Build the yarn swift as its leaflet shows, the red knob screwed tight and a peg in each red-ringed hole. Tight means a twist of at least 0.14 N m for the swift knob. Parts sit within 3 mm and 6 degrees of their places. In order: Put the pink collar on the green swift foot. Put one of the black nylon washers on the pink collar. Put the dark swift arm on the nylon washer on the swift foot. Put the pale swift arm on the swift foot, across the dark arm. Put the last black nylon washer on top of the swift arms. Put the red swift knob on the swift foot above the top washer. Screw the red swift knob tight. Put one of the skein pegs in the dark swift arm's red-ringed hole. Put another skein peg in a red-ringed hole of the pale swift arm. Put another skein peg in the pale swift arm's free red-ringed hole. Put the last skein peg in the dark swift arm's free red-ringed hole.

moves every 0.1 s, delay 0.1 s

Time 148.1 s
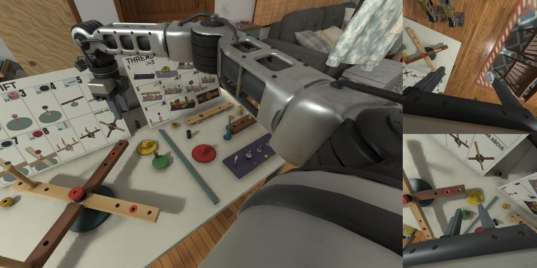C543 R440583361500600500514500599036e507527339 L375494213500600500429500430110e422472169 E455544

R549502518
R550502518
R550502518
R550501518
R550501519
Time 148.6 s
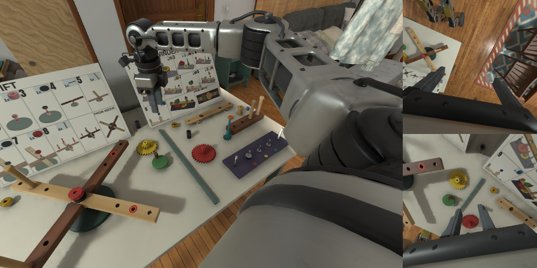C543 R467584371500600500514500599036e532527346 L375494213500600500429500430110e422472169 E455544

R550502519
R550502519
R549502518
R549501518
R550501519
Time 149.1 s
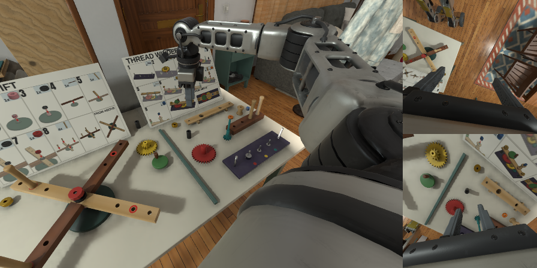C543 R494585381500600500514500599036e554529344 L375494213500600500429500430110e422472169 E455544

R550502519
R550502518
R550502518
R550502519
R550502519
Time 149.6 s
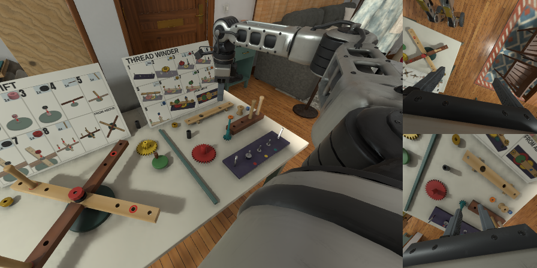C543 R522586391500600500514500599036e570531339 L375494213500600500429500430110e422472169 E455544

R550502519
R549502519
R548503518
R546506517
R536510513
